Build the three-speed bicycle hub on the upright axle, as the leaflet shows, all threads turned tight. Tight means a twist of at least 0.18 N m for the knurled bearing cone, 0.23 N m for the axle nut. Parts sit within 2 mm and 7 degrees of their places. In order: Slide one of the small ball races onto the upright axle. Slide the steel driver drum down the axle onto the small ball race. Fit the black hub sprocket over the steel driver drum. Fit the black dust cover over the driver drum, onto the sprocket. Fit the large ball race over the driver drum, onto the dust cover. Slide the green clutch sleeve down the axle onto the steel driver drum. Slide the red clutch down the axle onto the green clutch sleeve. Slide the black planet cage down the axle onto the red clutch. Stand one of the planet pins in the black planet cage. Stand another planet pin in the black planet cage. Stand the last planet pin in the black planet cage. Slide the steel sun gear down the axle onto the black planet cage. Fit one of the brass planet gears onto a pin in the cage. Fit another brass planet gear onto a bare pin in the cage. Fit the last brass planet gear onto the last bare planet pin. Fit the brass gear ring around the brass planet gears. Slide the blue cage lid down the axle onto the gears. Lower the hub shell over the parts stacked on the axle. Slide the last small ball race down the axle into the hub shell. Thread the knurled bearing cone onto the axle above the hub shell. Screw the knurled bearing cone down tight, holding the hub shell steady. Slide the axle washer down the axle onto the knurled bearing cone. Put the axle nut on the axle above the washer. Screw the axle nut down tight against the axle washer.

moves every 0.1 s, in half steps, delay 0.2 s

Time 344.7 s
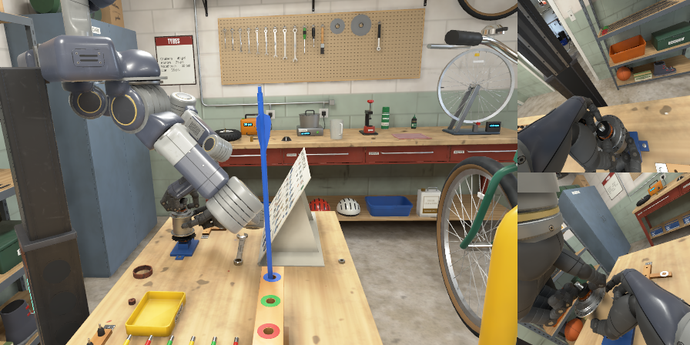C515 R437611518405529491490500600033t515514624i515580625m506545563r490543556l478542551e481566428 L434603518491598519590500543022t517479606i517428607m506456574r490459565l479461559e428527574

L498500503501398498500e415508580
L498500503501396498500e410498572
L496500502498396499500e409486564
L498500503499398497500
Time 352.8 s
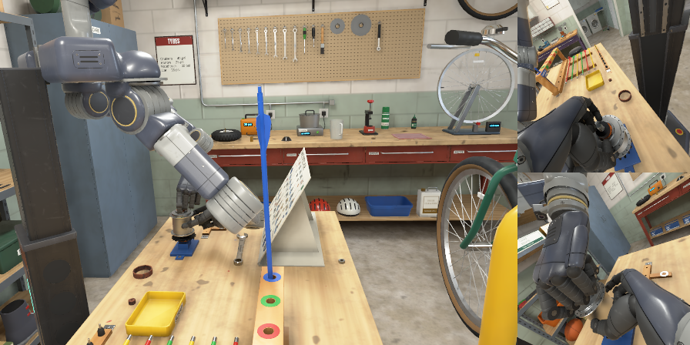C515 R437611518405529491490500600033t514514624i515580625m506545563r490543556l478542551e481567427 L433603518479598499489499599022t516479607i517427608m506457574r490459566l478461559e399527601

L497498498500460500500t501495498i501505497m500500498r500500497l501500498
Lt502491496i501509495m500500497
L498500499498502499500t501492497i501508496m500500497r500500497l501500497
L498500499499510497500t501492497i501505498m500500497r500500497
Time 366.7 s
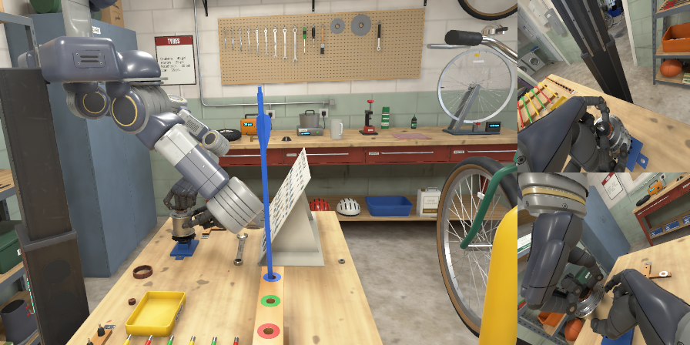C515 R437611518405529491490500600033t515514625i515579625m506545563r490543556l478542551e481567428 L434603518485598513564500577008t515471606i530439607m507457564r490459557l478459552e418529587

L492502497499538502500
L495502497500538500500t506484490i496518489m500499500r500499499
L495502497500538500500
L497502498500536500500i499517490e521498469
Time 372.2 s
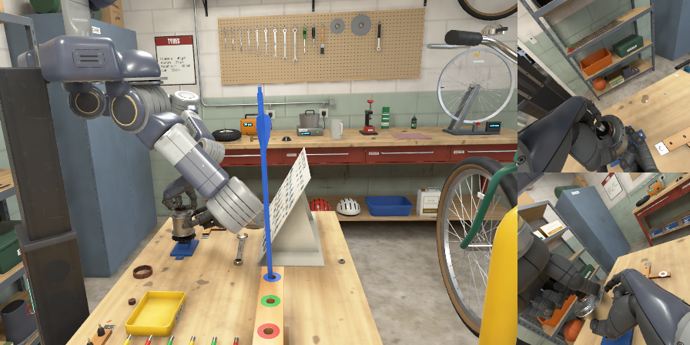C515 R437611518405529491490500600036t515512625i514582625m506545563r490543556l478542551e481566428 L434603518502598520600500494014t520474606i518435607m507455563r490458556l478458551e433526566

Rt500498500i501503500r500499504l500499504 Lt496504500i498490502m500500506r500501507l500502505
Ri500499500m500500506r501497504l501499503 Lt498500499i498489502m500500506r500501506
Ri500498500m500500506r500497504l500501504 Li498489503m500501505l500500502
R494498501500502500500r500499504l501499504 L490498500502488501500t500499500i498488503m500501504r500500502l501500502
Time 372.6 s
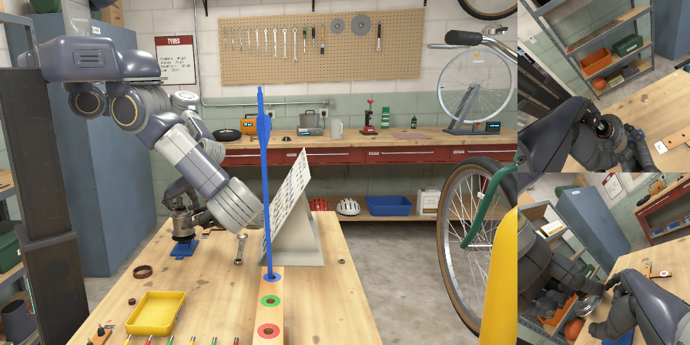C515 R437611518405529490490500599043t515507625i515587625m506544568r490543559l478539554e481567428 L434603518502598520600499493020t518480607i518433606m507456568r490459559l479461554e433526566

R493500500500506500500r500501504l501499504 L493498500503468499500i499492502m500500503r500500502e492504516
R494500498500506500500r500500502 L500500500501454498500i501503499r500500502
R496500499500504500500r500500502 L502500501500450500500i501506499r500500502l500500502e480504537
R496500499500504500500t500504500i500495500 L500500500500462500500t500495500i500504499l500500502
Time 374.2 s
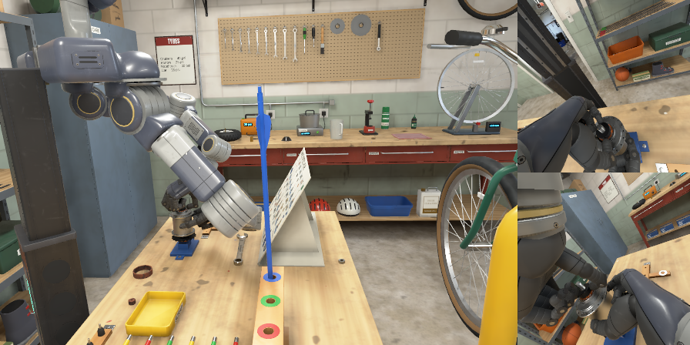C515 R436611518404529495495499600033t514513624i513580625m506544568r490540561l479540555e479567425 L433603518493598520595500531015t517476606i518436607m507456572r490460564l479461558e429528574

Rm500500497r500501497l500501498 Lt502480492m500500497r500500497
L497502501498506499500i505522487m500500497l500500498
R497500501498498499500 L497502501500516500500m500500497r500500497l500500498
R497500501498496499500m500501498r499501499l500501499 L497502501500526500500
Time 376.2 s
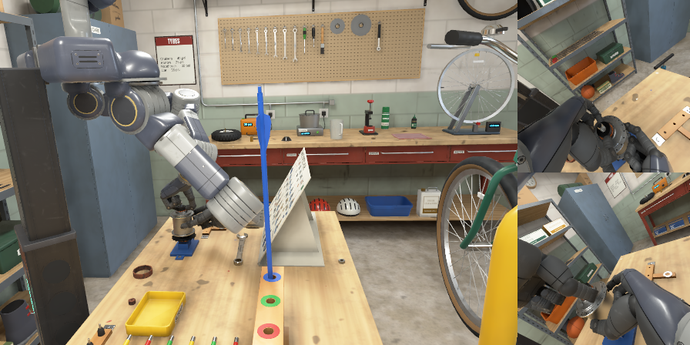C515 R436611518405529488487499599034t515513624i514580625m506545563r490543556l478542551e482567429 L433603518507598520595500469014t520474608i517435609m507455563r490458556l478458551e435524561

L499502502500534500500e507492483
L499502502501534498500
L499502504501532498500
L501502503500526500500
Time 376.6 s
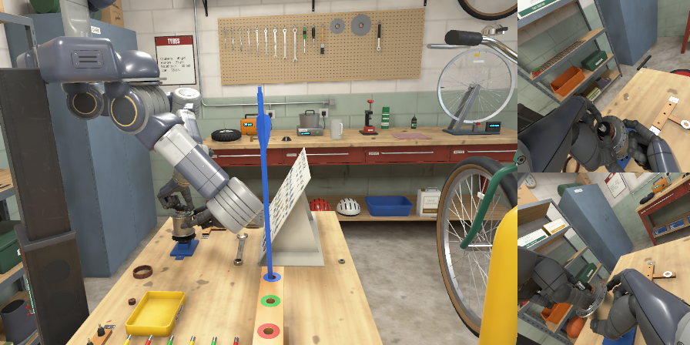C515 R436611518405529488487499599034t515513624i514580625m506545563r490543556l478542551e482567429 L433603517511598517585500447014t519474608i517435609m507455563r490457556l478458551e436523558

L501502503500516500500
Rt501538489i506460488
Lt497482489i505522486
hold
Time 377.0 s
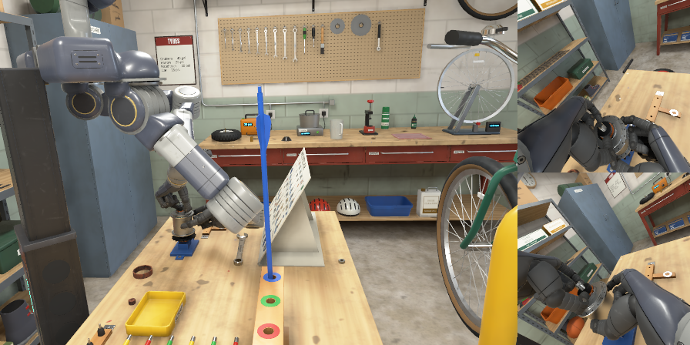C515 R436611518405529488487499599034t515513624i514580625m506545563r490543556l478542551e482567429 L433603518514598516576500435014t519474608i517435609m507455563r490457556l478458551e437522557

hold
L501502503500512500500e503490492
L499502502500524500500
L499502502501532498500
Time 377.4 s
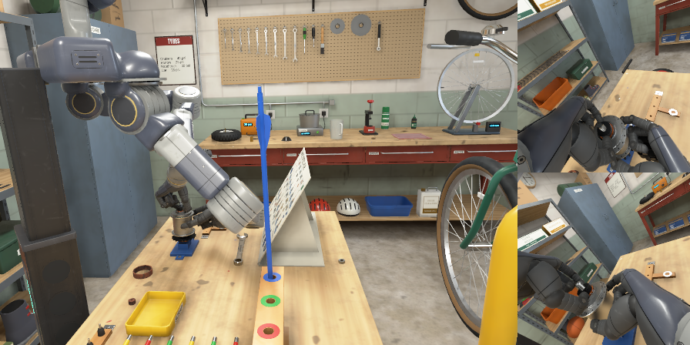C515 R436612518405529488487500599034t515513624i514580625m506545563r490543556l478542551e482567429 L433603518514598516576500435014t518474607i517435609m507455563r490457556l478458551e437522557

L501502503501536498500
L501502503500538500500
L501502503500540500500
L501502503500540500500e503484488
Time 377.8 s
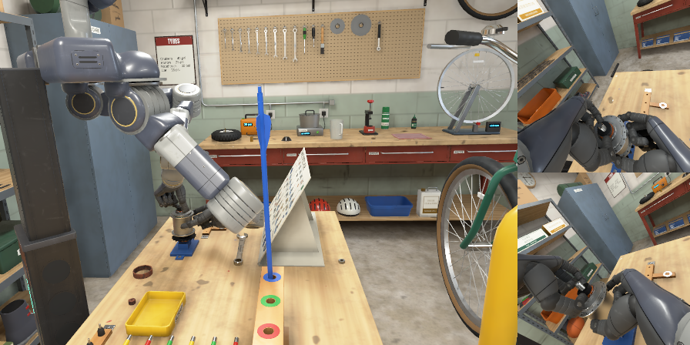C515 R436612518405529488487500599034t514513624i514580625m506545563r490543556l478542551e482567429 L433603518517598512558500418014t518474608i517435609m507455563r490457556l478458551e438520553

L502502501500538500500
L502502501500534500500
L502502501500530500500
L500502500500518500500t496482489
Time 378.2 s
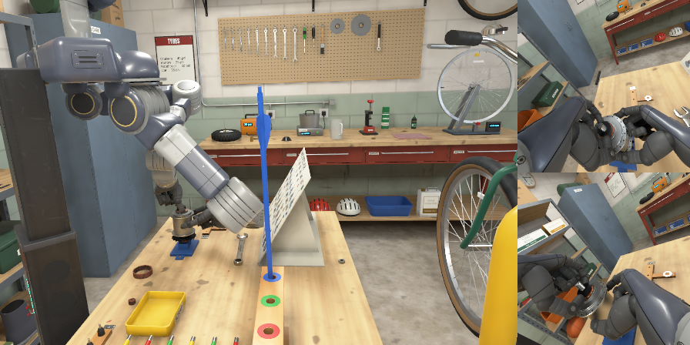C515 R436612518405529488487500599034t514513624i514580625m506545563r490543556l478542551e482567429 L433603518519598507533500406013t518474608i517435609m507455563r490457556l478458551e438517552

hold
hold
Lt497490495i502512494
Lt501500500i500501500
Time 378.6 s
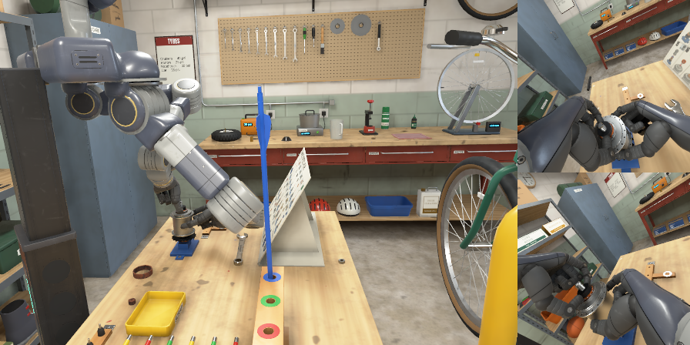C515 R436612518405529488487500599034t514513624i514580625m506545563r490543556l478542551e482567429 L433603518520598505524500403013t518474608i517435609m507455563r490457556l478458551e438517551

Lt500502500i500499500
Lt500504500i500497500
L500500500t500505501i500496500
Lt499508500i499491499m500501503r500501502l500501501
Lt498507500i499492499m500501506r500500504l500502504
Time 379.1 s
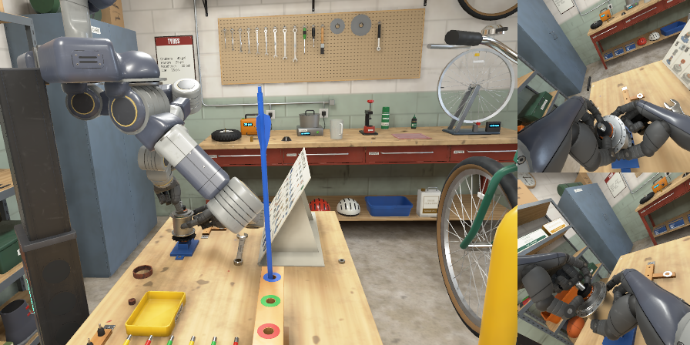C515 R436612518405529488487500599034t514513624i515580625m506545563r490543556l478542551e482567429 L433603518520598505523500403016t518475607i517434609m507455563r490457556l478458551e438517551

Lt498503499i499496499r500502506l500501503
Lt499499499m500500506r500501503l501502503
Lt500497499m500500506r500500502l501501504
Li500501500r500500502
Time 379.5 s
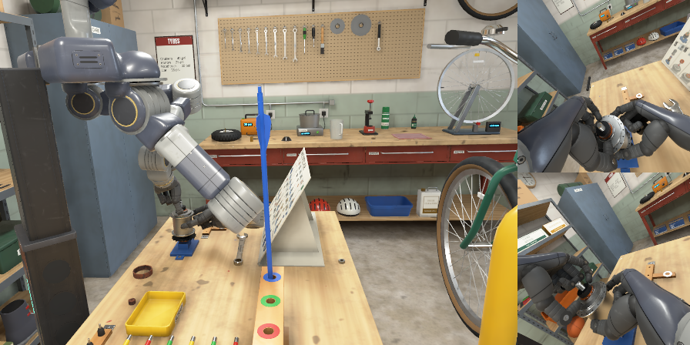C515 R436612518405529488487500599034t514513624i515580625m506545563r490543556l478542551e482567429 L433603518520598505523500403027t517483607i516425608m507456568r490458560l478460554e438517551

hold
Lr500500502l500500502
Lr500500502
hold
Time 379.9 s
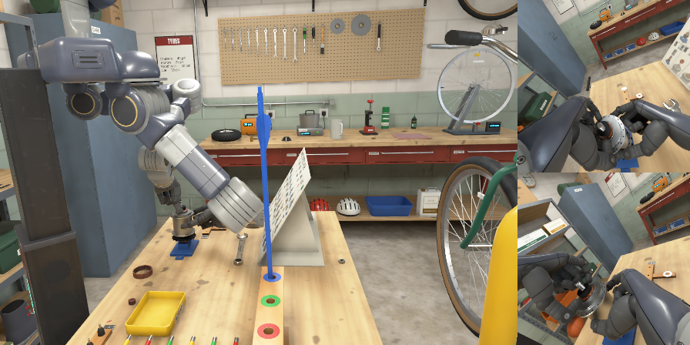C515 R436612518405529487487500599034t514513624i515580625m506545563r490543556l478542551e482567429 L433603518520598505523500403023t517480606i516426608m507456574r490459563l479461558e438517551

Rt501535491i505464490 Lr500501501
Rt499522497i503477498m500500502r500500501 Lr500501501
Rt500505502i501497502m500499505r500498502l500499501
Rt500483501i499516501m500498508r500499503
Rt500476498i499522498m500500507r500499505l501497505
Rt501478497m500500506r500499505l501498508
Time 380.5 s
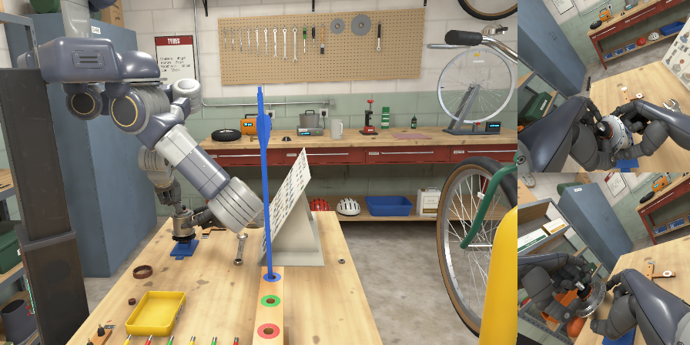C515 R436612518405529488487500599035t514513625i516581627m506545565r490543557l478542551e482567429 L433603518520598505523500403023t517479606i516427608m507456574r490459566l479461559e438517551

Rt501487497i500512497m500500504r500499503
Rr500498504
hold
Rr500500502
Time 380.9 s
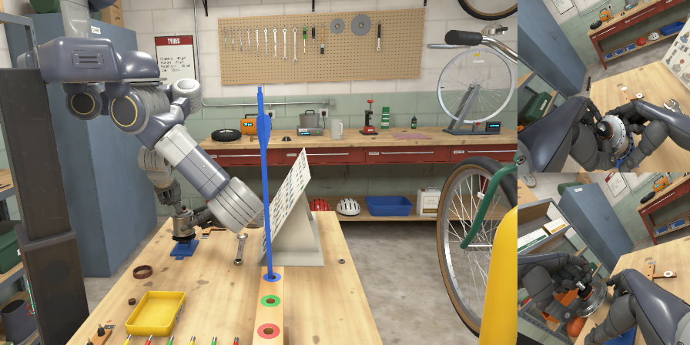C515 R436612518405529487487500599070t515489623i515603624m506543573r490541562l479539559e482567429 L433603518520598505523500403023t517479606i516427608m507456574r490460566l479461559e438517551

Rr500500502 Lt500499500i500501500
Rr500501501
L497500501501484498500
L498500499501466498500
L498500499500456500500e498512511
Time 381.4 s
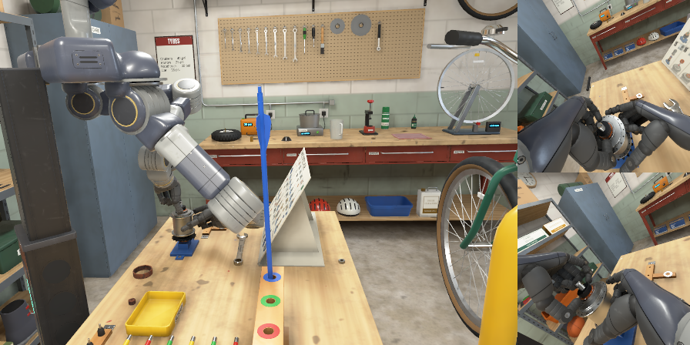C515 R436612518405529487487500599072t515487623i515606624m506543574r490540566l479539559e482567429 L433603518520598505525500403022t517479606i517427608m507456574r490460566l479461559e438517551

L498500499498456499500t500498500i500502500
L497500501498472499500t501495500i501505500
L496498499500490500500
L496498499t500497500i500505500
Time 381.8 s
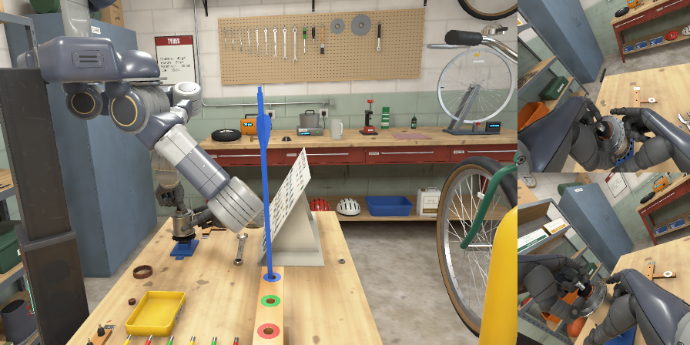C515 R436612518405529487487500599072t515487623i515606624m506543574r490540566l479539559e482567429 L434603518518598511551500414021t517478606i517428608m507456574r490460566l479461559e438519553

L496500499500500500500t500498500i500505500
Lt499503500i500505500
Lt500500499i501502499
Lt501491496i502510495m500500498r500500498l500499498
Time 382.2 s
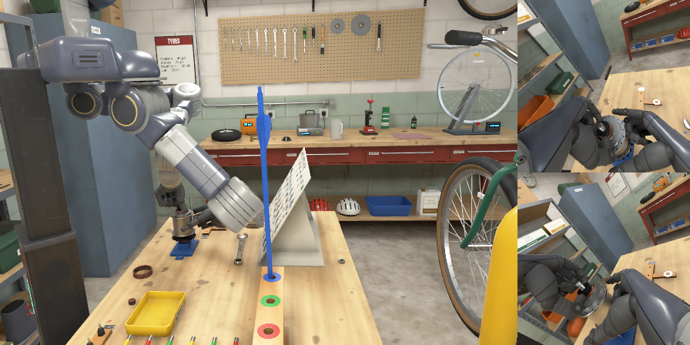C515 R436612518405529487487500599072t515487623i515606624m506543574r490540566l479539559e482567429 L433603518518598512555500416014t517474607i517434608m507456574r490460566l479461559e438520553

Lt502481493i504516490m500500497r500500497l501500497
Lt502478491i504520488m500500497
Lm500500497r500500497l501499497
L501500503500510500500t501477489i502523486m500500497r500500497l501500498
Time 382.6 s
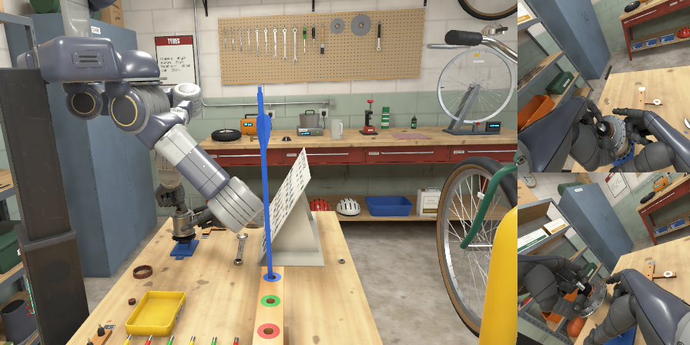C515 R436612518405529487487500599072t515487623i515606624m506543574r490540566l479539559e482567429 L433603518518598511555500416014t518474606i520434608m507456572r490459563l479461557e438520553

L497500501500520500500m500500497l500500498
L497500501500530500500m500500497r500500497l500500498e503484488
L499502502500536500500
L499502502500534500500t501478489m500500497r499499497l500499498
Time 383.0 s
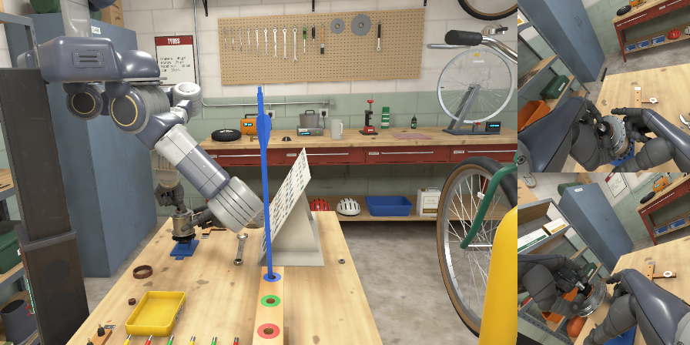C515 R436612518405529487487500599072t515487623i515606624m506543574r490540566l479539559e482567429 L433603518519598509543500410012t518473606i518436608m507456568r491460560l479461554e438518552

L500502500500530500500
L500502500500520500500i505522487m500500497l500499498
hold
Lm500499498r500499499l500499499
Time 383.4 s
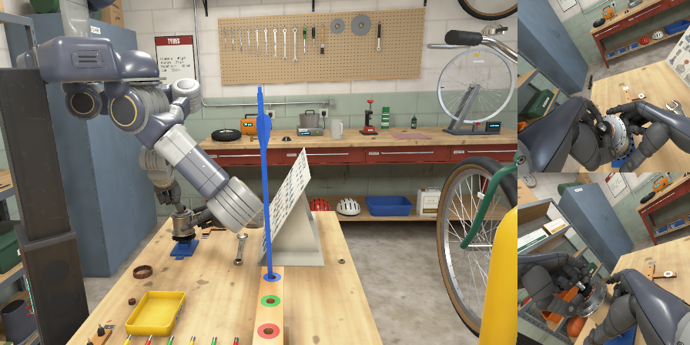C515 R436612518405529487487500599072t515487623i515606624m506543574r490540566l479539559e482567430 L433603518520598505524500403012t520472607i517435608m507456565r490459557l479460552e438516551

hold
hold
Lr500499499
hold
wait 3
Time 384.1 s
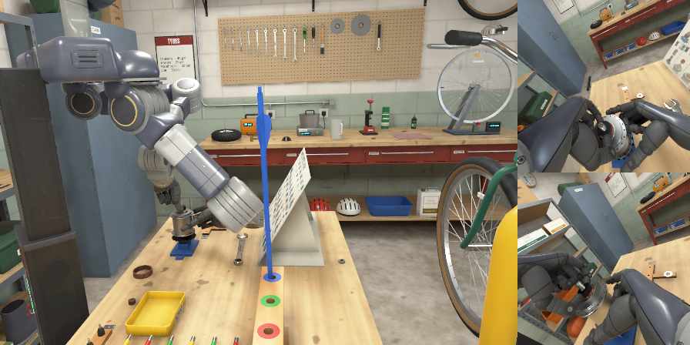C515 R436612518405529487487500599072t515487623i515606624m506543574r490540566l479539559e482567430 L433603518520598505523500403012t520472607i517435608m507455563r490457556l478459551e438516551

hold
hold
hold
Lt499478488i505523486
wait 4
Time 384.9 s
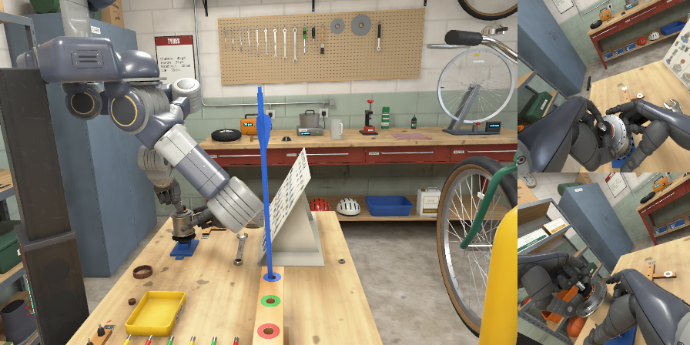C515 R436612518405529487487500599072t515487623i515606624m506543574r490540566l479539559e482567430 L433603518520598505523500403012t519472607i517435608m507455563r490457556l478459551e438516551

L500502500
hold
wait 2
Lt498478488
hold
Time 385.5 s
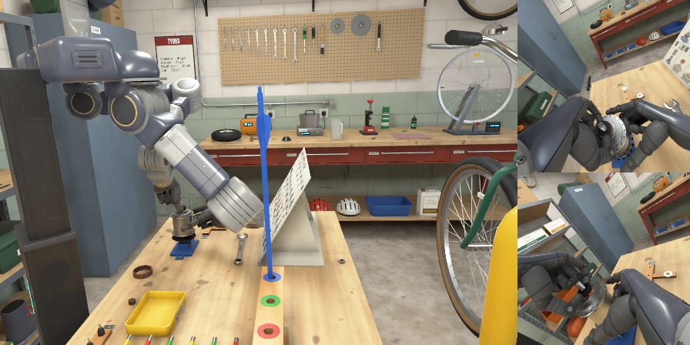C515 R436612518405529487487500599072t515487623i515606624m506543574r490540566l479539559e482567429 L433603518520598505523500403012t519472607i517435608m507455563r490457556l478459551e438516551

hold
L500502500
hold
hold
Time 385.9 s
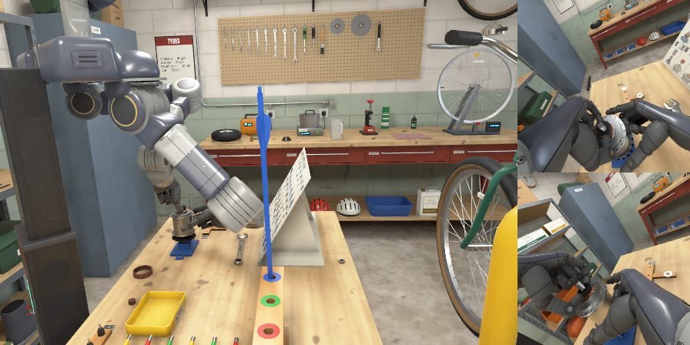C515 R436612518405529487487500599072t515487623i515606624m506543574r490540566l479539559e482567429 L433603518520598505524500403012t518472607i517435608m507455563r490457556l478459551e438516551

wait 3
Lt499488495i503513494
Lt501500500i500501500
Lt500502500i500499500
Lt499503500i499497500
Lt499505501i499496500
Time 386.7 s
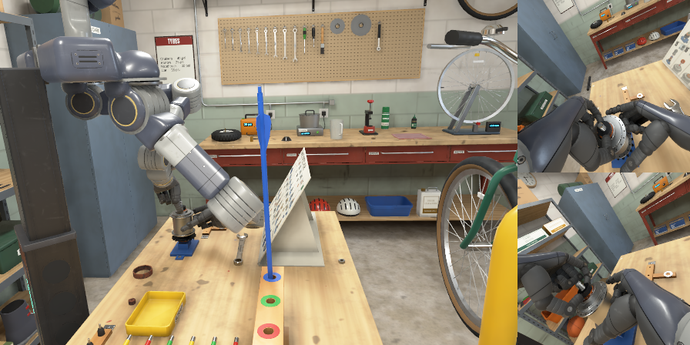C515 R436612518405529487487500599072t515487623i515606624m506543574r490540566l479539559e482567429 L433603518520598505524500403012t519472607i518435608m507455563r490457556l478459551e438516551

Lt499507500i499493500m500501503r500501502l500501501
Lt499504500m500501507r500503503l501503503
Lt499502499m500502507r500502506l501502505
Li500499500m500501507r500501504l500501503
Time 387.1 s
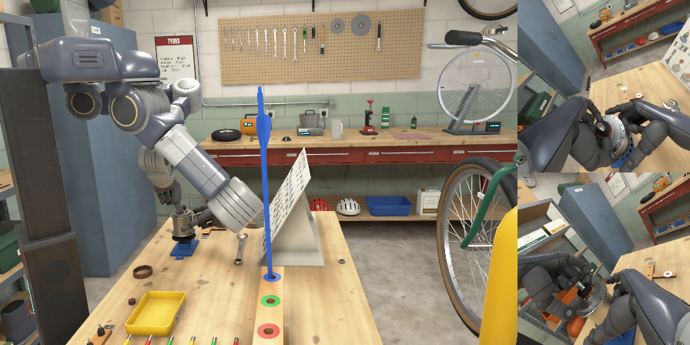C515 R436612518405529487487500599072t515487623i515606624m506543574r490540566l479539559e482567429 L433603518520598505523500403019t518477607i517430608m507455563r490458556l478459551e438516551

Lm500500505r500500503l500500502
L497500501500486500500r500500502l500499503
L498500499500464500500r500500502
L498500499500442500500r500500502e497518512
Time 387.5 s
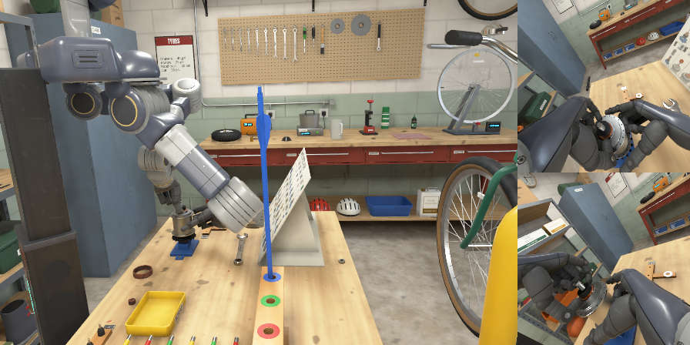C515 R436612518405529487487500599072t515487623i515606624m506543574r490540566l479539559e482567429 L433603518520598505523500403022t517479606i516427608m507457572r490460562l478461555e438516551

L498500499500426500500i500501500r500500502l500500502
L498500499500420500500m500500501r500500502e492522526
L498500499500418500500r500500502
L498498499500424500500l501501501e487518537
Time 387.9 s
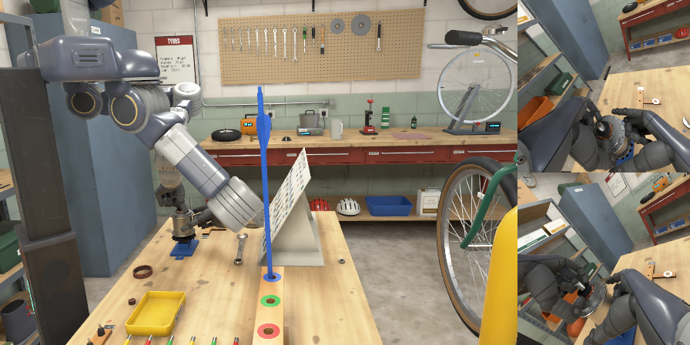C515 R436612518405529487487500599072t515487623i515606624m506543574r490540566l479539559e482567430 L433603518517598512560500420022t517479606i517427608m507457573r490460564l478460558e438520554

L498498499500434500500
L500500500500454500500t500495500i501505500
L497500501498480499500
Li500505500
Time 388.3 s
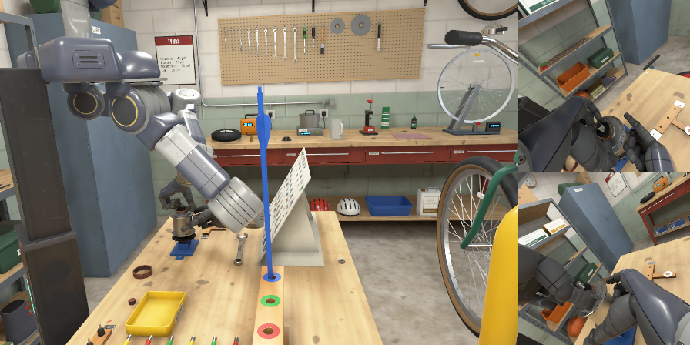C515 R436612518405529487487500599072t515487623i515606624m506543574r490540566l479539559e482567429 L433603518507598520594500466022t517479606i517428608m507457574r490460566l479461560e435525561

Lt500498500i500505500
Lt500503500i501505500
Li501505500
Lt500497499i501504498m500500499l500500499
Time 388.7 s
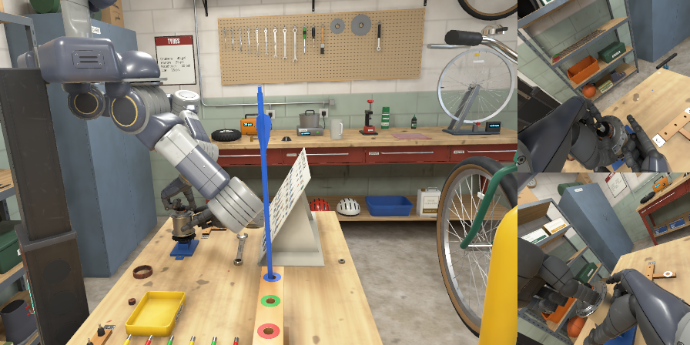C515 R436612518405529487487500599072t515487623i515606624m506543574r490540566l479539559e482567429 L433603518505598520597500475015t517475606i517434608m507457574r490460566l479461560e434526563

Lt501486496i502512493m500500497r500500498l500500498
Lt502478492i504518488r500500497l501500497
Lt502478490i504521486m500500497
Lt503477489i505523485m500500497r500500497l501499497
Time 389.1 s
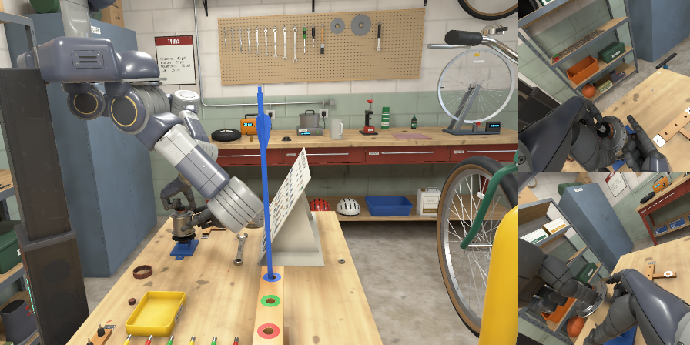C515 R436612518405529487487500599072t515487623i515606624m506543574r490540566l479539559e482567429 L433603518506598520597500474014t517475606i517435608m507456573r490460565l479461559e434526563

Lt503477489m500500497r500500497
L499500502502504501500m500500497l500500497
L498500503502514501500m500500497r500500497l500500498e505492489
L496500502500524500500
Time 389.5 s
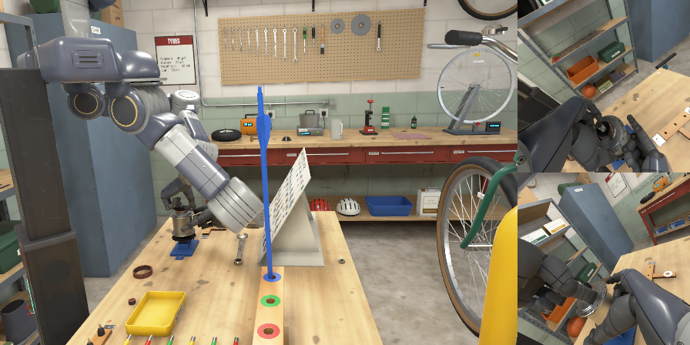C515 R436612518405529487487500599072t515487623i515606624m506543574r490540566l479539559e482567429 L433603518506598520597500474013t517474607i518435609m507456569r490460562l479460556e434525563

L498500503500530500500m500500497r500499497l500499498
L498500503500532500500
L498500503501534498500e507490483
L499500504501534498500t498477488i505523485m500499498r499499499l500499499
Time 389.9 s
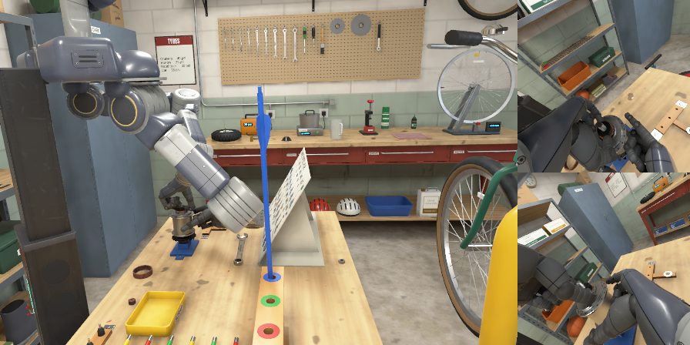C515 R436612518405529487487500599072t515487623i515606624m506543574r490540566l479539559e482567429 L433603517508598519591500459013t520474607i517435609m507456566r490460559l479460554e435524560

L499500504500530500500
L499500504500520500500
Lt495477487i505523486r500499499l500499499
hold
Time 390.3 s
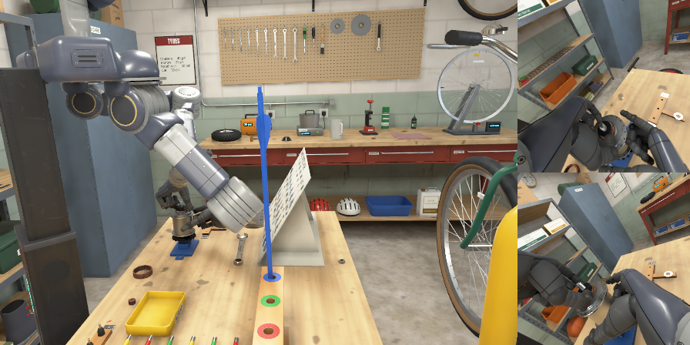C515 R436611518405529487487500599072t515487623i515606624m506543574r490540566l479539559e482567430 L433603517513598516580500440013t523474608i517435608m507456564r490459557l478459552e437523557

L502500504502504501500
Lt494477486r500498499
hold
hold
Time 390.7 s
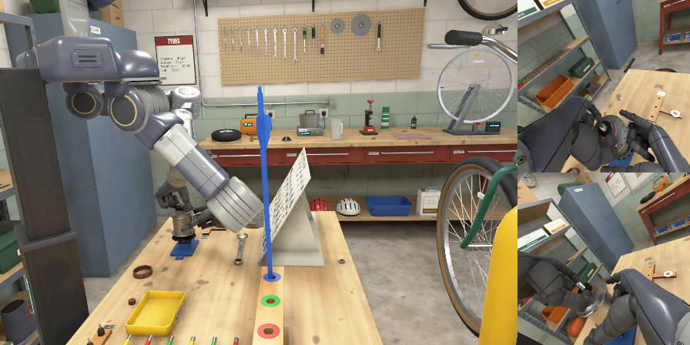C515 R436612518405529487487500599072t515487623i515606624m506543574r490540566l479539559e482567430 L433603517513598516578500437013t523474608i517435609m507455563r490458556l478458551e437523556

hold
hold
Lt493477486i505524485
hold
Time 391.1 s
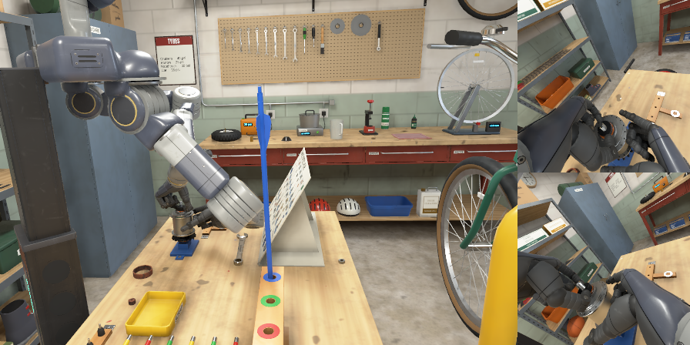C515 R436612518405529487487500599072t515487623i515606624m506543574r490540566l479539559e482567430 L433603517513598516578500437013t523473608i517435609m507455563r490457556l478458551e437523556

hold
hold
L499502504
hold
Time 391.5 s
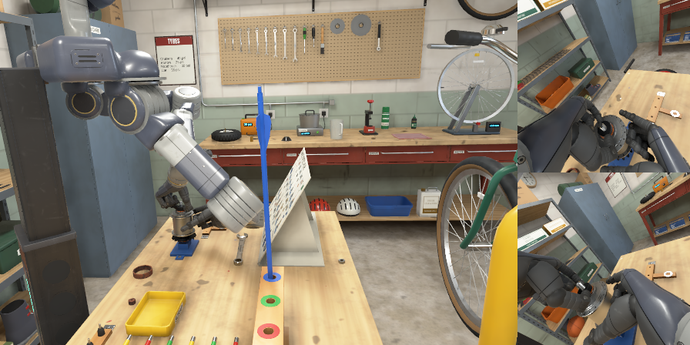C515 R436612518405529487487500599072t515487623i515606624m506543574r490540566l479539559e482567430 L433603517513598516578500437013t522473608i517435609m507455563r490457556l478458551e437523556

hold
hold
Lt493478486i505524484
hold
